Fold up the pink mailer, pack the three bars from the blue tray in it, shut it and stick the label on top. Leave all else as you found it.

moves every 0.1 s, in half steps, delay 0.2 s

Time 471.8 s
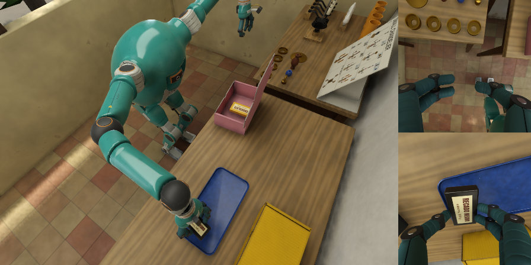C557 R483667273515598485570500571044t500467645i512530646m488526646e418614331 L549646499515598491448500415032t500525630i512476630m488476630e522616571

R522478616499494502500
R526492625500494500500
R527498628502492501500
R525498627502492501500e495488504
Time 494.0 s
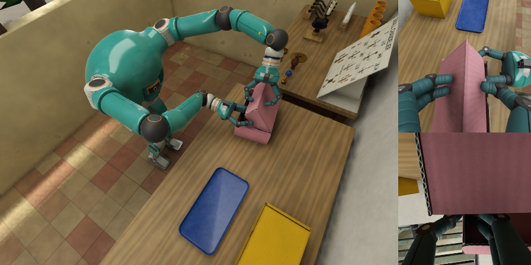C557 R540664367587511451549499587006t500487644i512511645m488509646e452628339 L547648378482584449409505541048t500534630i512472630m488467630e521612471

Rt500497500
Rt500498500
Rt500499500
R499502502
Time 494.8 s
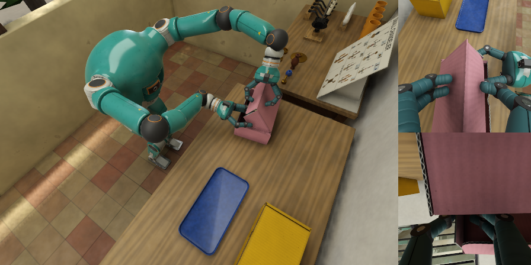C557 R540664368587511451549499587020t500479646i512516646m488516647e452628339 L547648378482584449409505541047t500533630i512472630m488467630e521612471

R427494493500490500500e456482454
R428494466500490500500t500502500e441474446
R443486433502486508500t500502500 L497512501500500496500
R461476411505478521500t500501500 L492516502497500489500
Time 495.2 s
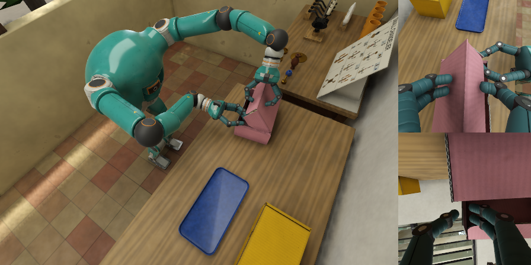C557 R527663367590511457543499590017t500482646i512516646m488516647e443625330 L547648378482584449409505541046t500533630i512472630m488467630e521612471

R475470407509472530500 L488522505492500485500
R484464415509466534500e346458449 L486524506491500479500
R491468441507472524500e387480469 L485528508488500476500
R495482475506486510500 L485532508487500473500
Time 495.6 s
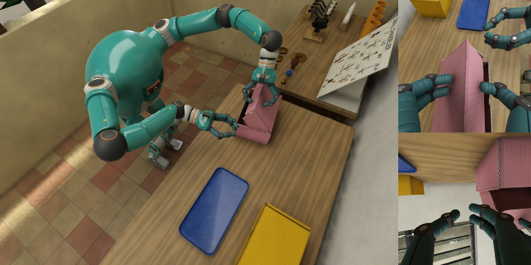C557 R519658349592528474527500596016t500483646i512516646m488516647e412615314 L545651379490584446410516540046t500533629i512472630m488467630e522611480

L485534508487500473500
L487536507487500473500
R503500499 L490534506489500474500
L491532504490500476500e498494521
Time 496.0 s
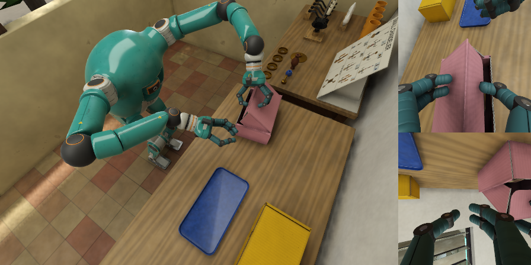C557 R518655345592536484517499598016t500483646i512516646m488516647e406614313 L542656380508578438415538537046t500532629i512472630m488467631e522610491

L495524502492502485500e496490512
L498512499497502494500e498496504
hold
hold
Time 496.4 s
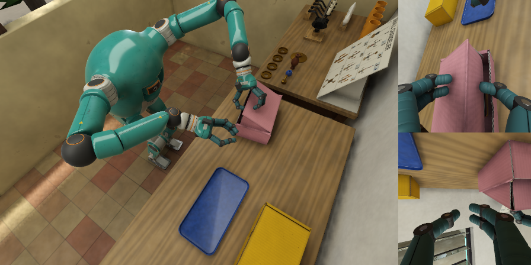C557 R518655344592536484518499598016t500483646i512516646m488516647e406614313 L541661381519572433422553534046t500532629i512472630m488467631e522608494

Rt500499500i500501500m500501500 L503504499502498501500t500498501m500505499
Rt500493500i500507500m500507500 L499500506509496505500t500499500m500502499
L495498513515494510500t500500499m500500501
L493500512518492512500t500502499i500498500m500499502
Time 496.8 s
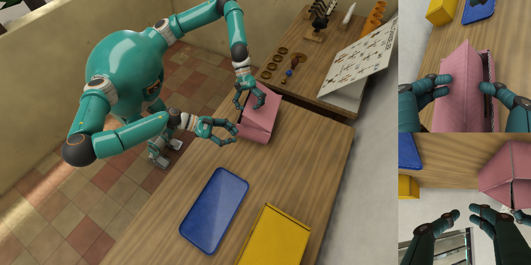C557 R518655344592536484518499598020t500481646i512518646m488518647e406614313 L540661382519574435422551535046t500532630i512472630m488466631e522608494

L492502507523492512500
L491506504526492511500t500501500
L490508506526492514500
L490510506527494517500m500505500
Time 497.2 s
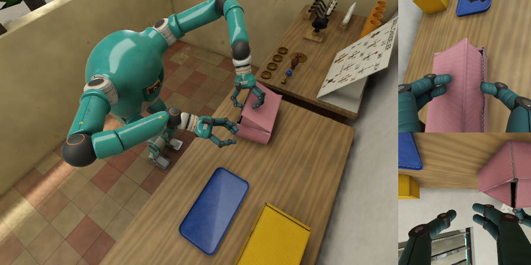C557 R518655344592536484518499598029t500476646i512523646m488523647e406614313 L538661384516584448416539537051t500534629i512471630m488461633e521605488

L488512505526496519500m500506500
L492510502518496514500
Lm500507499
hold
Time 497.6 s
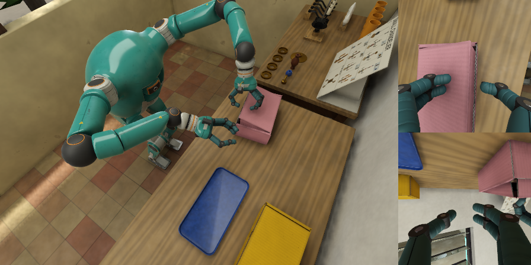C557 R518655344592536484518499598030t500476646i512523646m488523647e406614313 L536663385507593464411522540051t500534629i512470630m488462634e520605480

Lm500506499
L497504501503500504500
L495510502510500515500m500505500
L492516502520500526500
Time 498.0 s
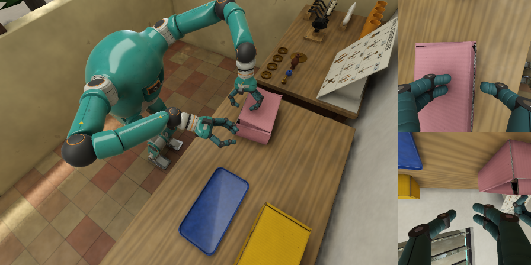C557 R518655344592536484518499598030t500476646i512523646m488523647e406614313 L536663385506594465410520540049t500534629i512470630m488465633e520605479

L492520502522500527500
L492520502519500519500
L495516502512500511500
L497514501508500506500m500501500
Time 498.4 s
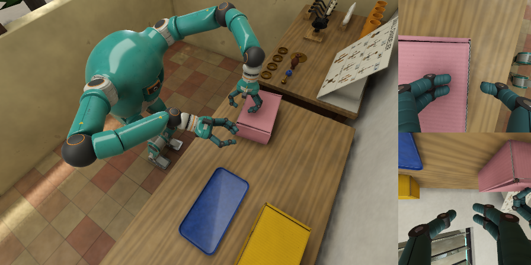C557 R519655344592536484518499598030t500476646i512523646m488523647e406614313 L534667386489597479409499541048t500534629i512470630m488468633e519609471

L499510502m500500501
L500500500m500499501
L504468505m500498501
L513436509499500497500m500498501e490468506
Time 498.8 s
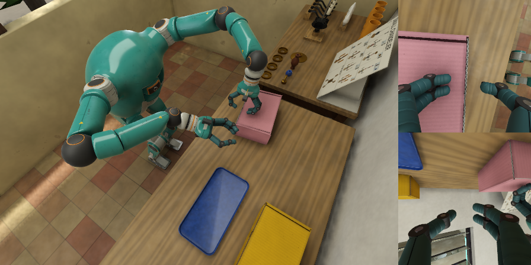C557 R518655344592536484518499598030t500476646i512523646m488523647e406614313 L533668386486598482409495541048t500534629i512470630m488468633e519610468

L540430526493498492500i500498500m500500498e495464527
L567444545490500488500t500499500m500501497
L583454558488500484500
L580460554488500484500m500501499
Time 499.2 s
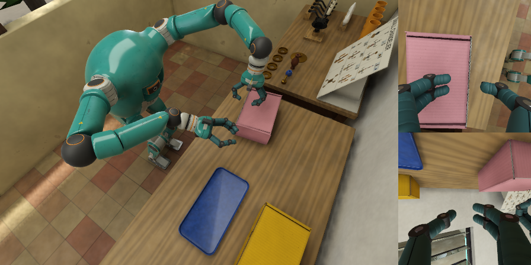C557 R518655344592536484518499598030t500476646i512523646m488523647e406614313 L541655392492597479409501541049t500534629i512469630m488468632e518605474

L548478533494500490500
hold
L500500500
hold
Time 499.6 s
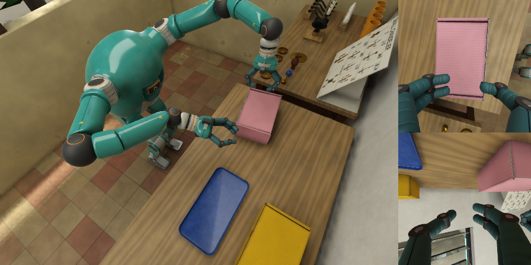C557 R518655344592536484518499598030t500476646i512523646m488523647e406614313 L553649400499596473409510541048t500533629i512469630m488468631e519604481

hold
hold
hold
R466494466509514491500 Lt500492500i500508500m500508500
R433488430520528484500 Lt500488500i500511500m500512500
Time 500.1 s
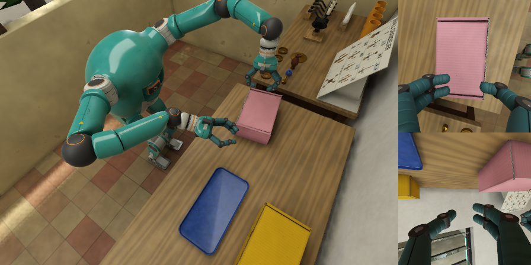C557 R518655344592536484518499598030t500476646i512523646m488523647e406614313 L553649400499596474409510541048t500533629i512469630m488468631e519604481

R420486416526532482500 Lt500493500m500507500
R421486419524532481500 Lt500497500m500505500
R424488421524534481500 Lt500499500m500503500
R425486419524534481500
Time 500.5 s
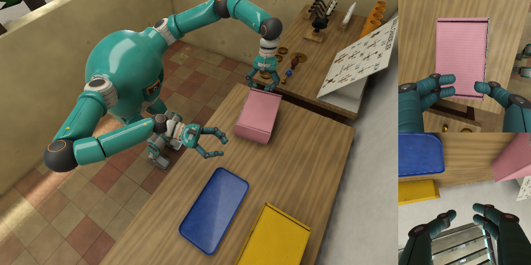C557 R502652328591528468538479590030t500476646i512523646m488523647e387617310 L552649400499596474409510541029t500524629i512479630m488478631e519604481

R423484418524532481500 Lt500497500m500501500
R423486418524532481500 Lt500499499i500503499m500503499
R425486419524532481500 Lt500498500i500501500m500501500
R425486419524534481500 Lt500498499i500502500m500502499
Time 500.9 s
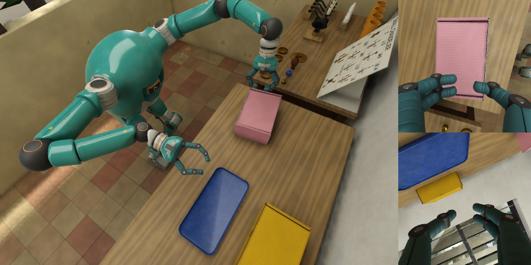C557 R486648309584522451554458573030t500476646i512523646m488523647e369617313 L553649400499596474409510541025t500522629i512480630m488480630e519604481

R423490418524534481500e437500525 Lt500499501i500499501m500499501
R423494418524534481500e441504525
R423498418526534482500e446506525 Lm500499500
R423504418526534482500 Lm500499500
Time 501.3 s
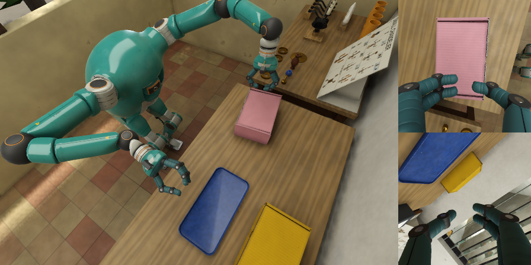C557 R469646291573521435562438548030t500476646i512523646m488523647e354617319 L553649400499596474409510541023t500521629i512481631m488481631e519604481

R423508418524534481500
R425512419524532481500
R424514417524532481500
R426514418523532483500e476508515
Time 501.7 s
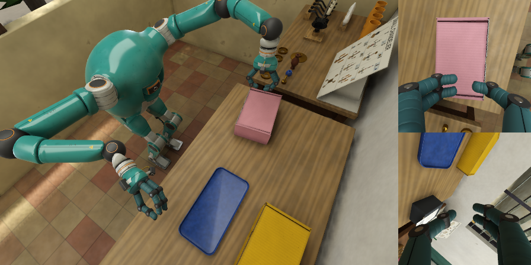C557 R451648273558526422560422519030t500476646i512523646m488523647e345618324 L553650400499596474409510541024t500521630i512480631m488480631e519604481

R424514417524534481500e480508512
R425514419524534481500e486506509
R425514419524534481500e493504505
R430512424523530483500e496502503
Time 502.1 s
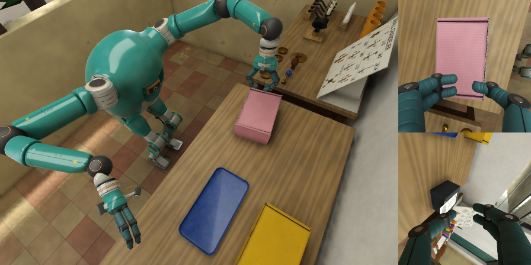C557 R434651254541533415549413490030t500476646i512523646m488523647e340619327 L553650400499596474409510541024t500521630i512480631m488480631e519604481

R456508451515518490500
hold
hold
hold
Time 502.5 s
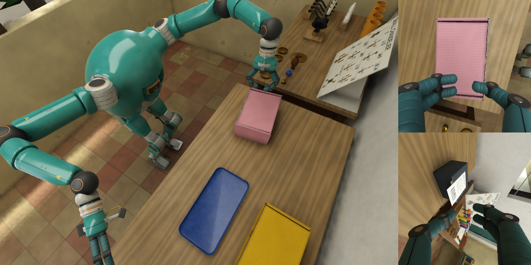C557 R424653243532540414539412474030t500476646i512523646m488523647e340619327 L553649400499596474409510541024t500521630i512480631m488480631e519604481

R500500500
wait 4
R497500501
hold
R500500500
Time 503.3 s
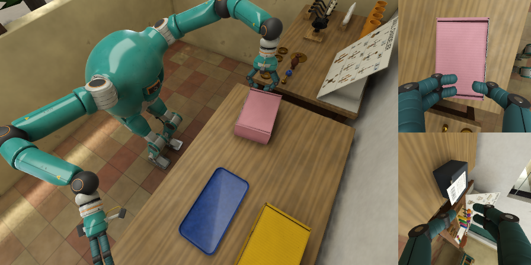C557 R424653244532540414539412474030t500476646i512523646m488523647e340619327 L553650400499596474409510541024t500521630i512480631m488480631e519604481

hold
hold
R500526491490502485500
R501552485479504471500
R504562484476502464500
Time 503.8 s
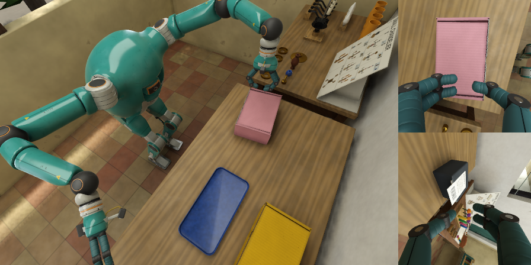C557 R424655243533535412535409477030t500476646i512523646m488523647e340620327 L553649400499596474409510541024t500521630i512480631m488480631e519604481

R505564482474500464500e521534477
R508564481474500464500
R511550474480500469500
R517530464487498482500
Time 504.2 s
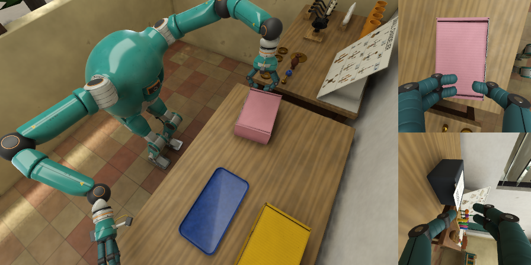C557 R425668239537509408509401494030t500476646i512523646m488523647e346626322 L553650400499596474409510541024t500521630i512480631m488480631e519604481

R519514456495498493500
R519506456499500497500
R512504468
hold
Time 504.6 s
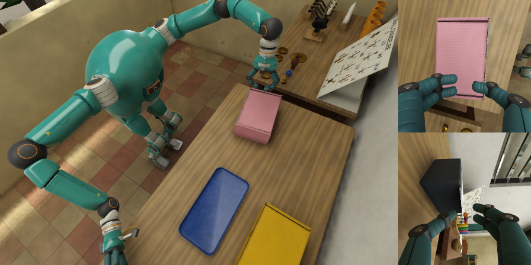C557 R429672230539499408501400501030t500476646i512523646m488523647e361622315 L553649400499596474409510541024t500521630i512480631m488480631e519604481

R501500498
hold
Rt500502500i500499500m500498500
Rt500506500i500495500m500495500
Rm500495500
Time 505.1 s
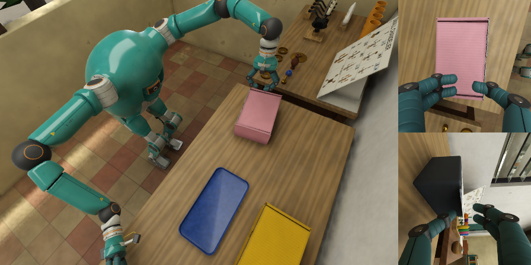C557 R430672228539500408501400501030t500476646i512523646m488523647e363621314 L553649400499596474409510541024t500521630i512480631m488480631e519604481

Rt500506500i500495500m500495500
Rt500506500i500495500m500495500
Rt500505500i500495500m500495500
Rt500505500i500495500m500495500
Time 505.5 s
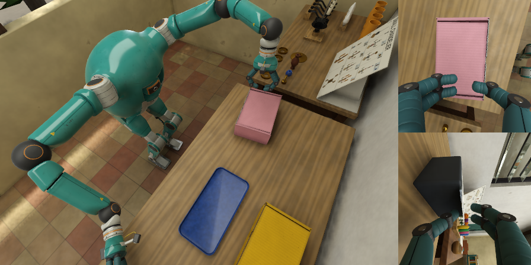C557 R430672228539500408501400500017t500483646i512518647m488517647e363621314 L553650400499596474409510541024t500521630i512480631m488480631e519604481

Rt500505500i500495500m500495500
Rt500505500i500495500m500495500
Rt500505500i500495500m500495500
Rt500505500i500495500m500495500
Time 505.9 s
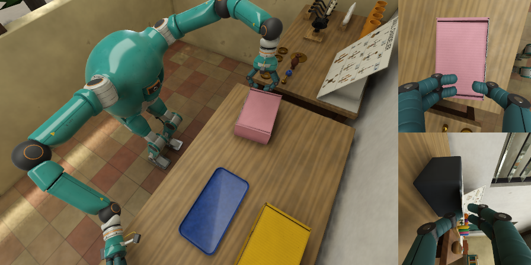C557 R430672228539500408501400500005t500489646i512512647m488512647e363621314 L553650400499596474409510541024t500521630i512480631m488480631e519604481

Ri500495500m500495500
Rt500503498i500498499m500497498
R496490503t500508495i500495497m500494496
R491474504t500513493i500492496m500491495e466504513
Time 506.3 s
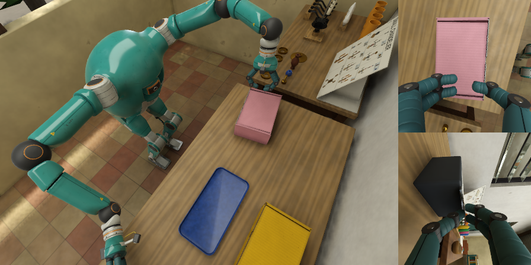C557 R430672228539500408501400500000t500493646i512507647m488508648e363621314 L553650400499596474409510541024t500521630i512480631m488480631e519604481

R486454509502500501500e449502523
R482436513503500504500e438494531
R492424523503496506500i500493497e438490535
R512418536504490509500m500494498
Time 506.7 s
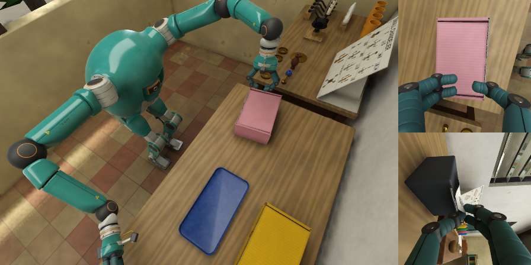C557 R428665229538501408501400499000t500495645i512506646m488505645e353621318 L553650400499596474409510541024t500521630i512480631m488480631e519604481

R540440557502482508500
R562474579500474504500
R574494587501468503500
R576498588499468502500
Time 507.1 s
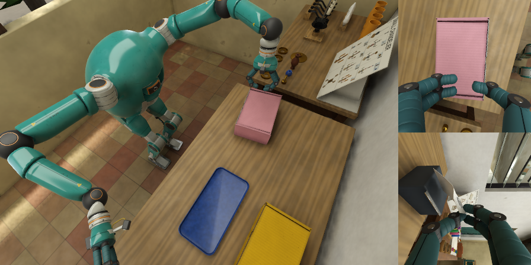C557 R433651240547506412507400497000t500495645i512505645m488505645e345619324 L553649400499596474409510541024t500521630i512480631m488480631e519604481

R576500591499468502500
R576502591499468502500e508504493
R577500589499468502500e513506489
R577500589499468502500
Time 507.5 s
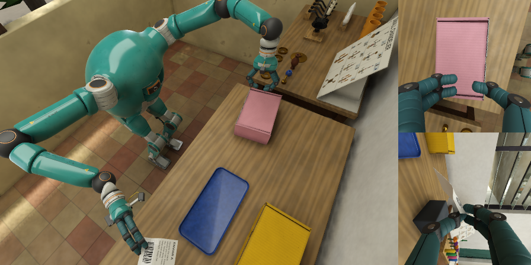C557 R450651260567507426509400499000t500495645i512505646m488505645e345619323 L553650400499596474409510541024t500521630i512480631m488480631e519604481

R576500588499468502500
R576500588501468503500
R571500583501470503500 L516494504502500505500
R562502571499474502500 L539484512505500512500
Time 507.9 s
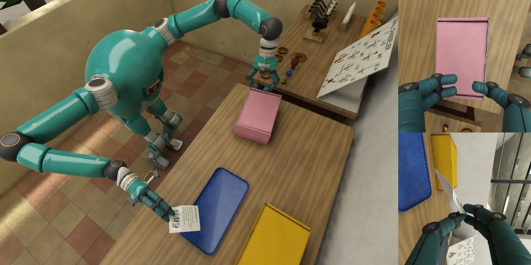C557 R467651280582507444510401502000t500495644i512505646m488505645e351619319 L553650400499596474409510541024t500521630i512480631m488480631e519604481

R561502569499474502500 L547480514508500515500
R566500576499472502500 L529488509505500512500
R573498584499470502500
R577498589499468502500
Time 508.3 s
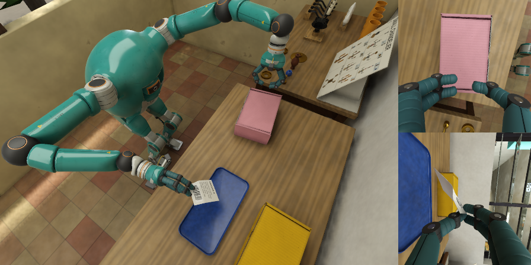C557 R482651297592509462511401505000t500495644i512505646m488505645e361618315 L560647402491597477409501541024t500521630i512480631m488480631e518606471

R577500589501468503500
R577500589501468503500
R579500590499468502500e579490488
R578500587499468502500
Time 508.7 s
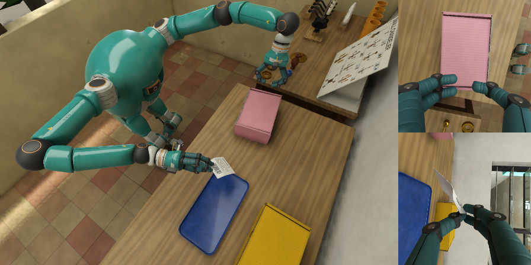C557 R499651317598510485512401508000t500495644i512505646m488505645e376618311 L560646402490597477409500541024t500521630i512480631m488480631e518606471

R577498589499468502500
R577500589501468503500 L500498500
R577500589499468502500
R579500590499468502500e590510510
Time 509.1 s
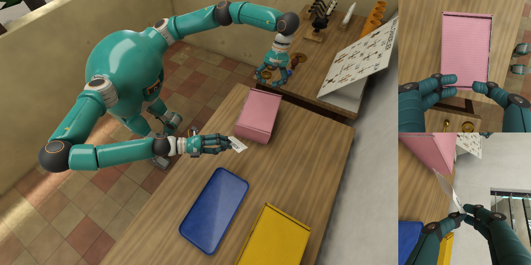C557 R516651337599512509511401511000t500495644i512505646m488505645e395618310 L560646402490597477409500541024t500521630i512480631m488480631e518606471

R579500590501470503500i500492497e590518514
R579498590499470502500e589540516
R578500587499468502500
R579500585501468503500
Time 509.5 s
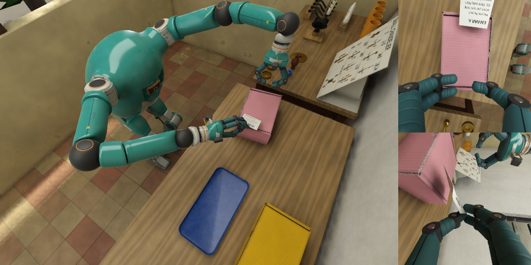C557 R534651358594514532510401513000t500495645i512505646m488505645e415623313 L560647402490597477409500541024t500521630i512480631m488480631e518606471

R573504580501472503500
R543500550500484500500
R514498516
hold
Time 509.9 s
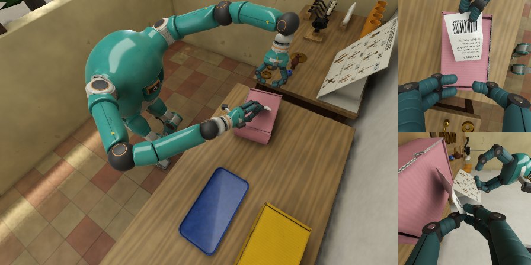C557 R550652377584515552508402515000t500495645i512505646m488505645e432639320 L560647402490597477409500541024t500521630i512480631m488480631e518606471

R498500499500500500500
hold
hold
hold
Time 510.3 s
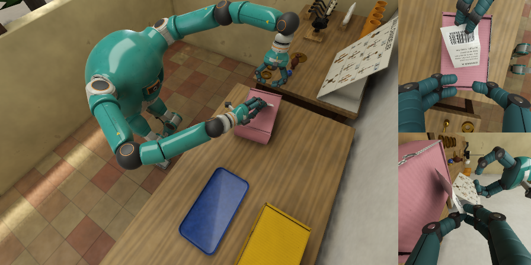C557 R550651377584515552508402516000t500495645i512505646m488505645e432639320 L560646402490597477409500541024t500521630i512480631m488480631e518606471

R496510503492506502500 L492522485
R494522508485510503500 L484542471
R491526504482512504500 L480552465
R489532499479516505500 L478554461
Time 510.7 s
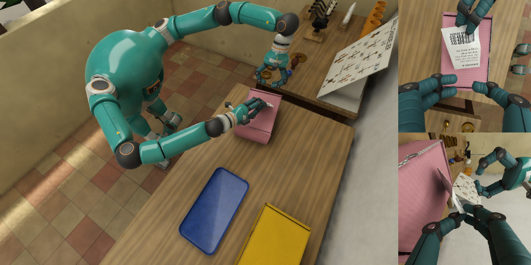C557 R550653378585518549509402519000t500495645i512505646m488505645e432630321 L559650400490597478409500541024t500521630i512480631m488480631e519608470

R489530494479518505500 L478560461
R493522492485512503500 L486554475
L494546490
L498536499
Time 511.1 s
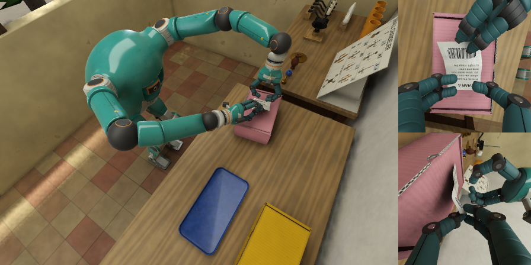C557 R548659377589526537514406531000t500495645i512505646m488505645e435610327 L554662392490597478409500541024t500521630i512480631m488480631e520613467

L501530503e504506505
R499500502 L501526503
L499526502
L499526502
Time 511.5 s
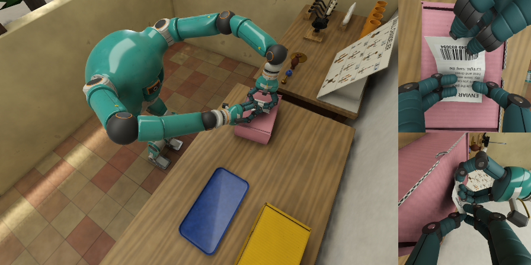C557 R548660377589527536515407533000t500495645i512505646m488505646e435610328 L554669391490597477409500541023t500521630i512480630m488481629e521615469

Lt500501500m500499503
hold
Lm500498505
Rt500509495i500494497m500495498 Li500498502
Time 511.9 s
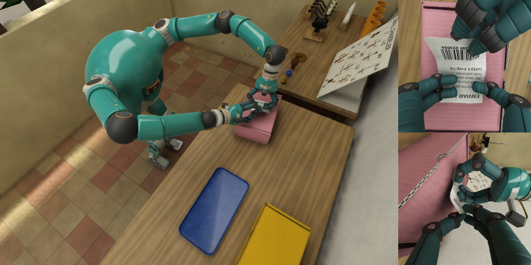C557 R547660377589527536515407533000t500495645i512504646m488506646e435610328 L554669391491597476409501540023t500521629i512481629m488481628e521615469

R501498498t500504498i500498499m500498499 L499526502
R501496498t500499500i500501500m500501500 Lt500500501m500497506
R501494498t500498500i500502500m500502500 L498528504i500497503
R502494496t500497500i500504500m500504500 Lm500496507
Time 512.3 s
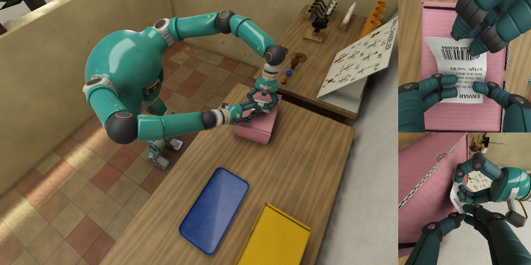C557 R547659377589527536515407533000t500495645i512504646m488505646e435610328 L554669391491597476409502540023t500521629i512481629m488481628e521615469

R502494496t500497499i500505500m500505500
R504492497t500489499i500512500m500512500 Lt500500501i500497503m500495507
R504494497t500488499i500512501m500511501 Lm500495507
R502496496t500489499 Li500496503m500495508
